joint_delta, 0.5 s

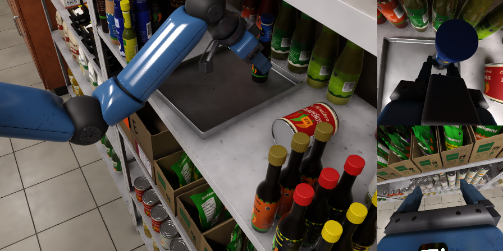R joints 10 -40 131 16 -44 163, 361 -222 1017, 75 6 -65, 3 -100 -6, 94. L joints -1 49 80 0 -89 0, 791 202 1288, 65 -2 -76, -2 -100 0, 38. Torso joints 830. Camera 308 -354 1775, 34 64 -69, 88 -48 -1

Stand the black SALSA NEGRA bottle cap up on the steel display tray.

R501500500501500499500 L497488501491516497462
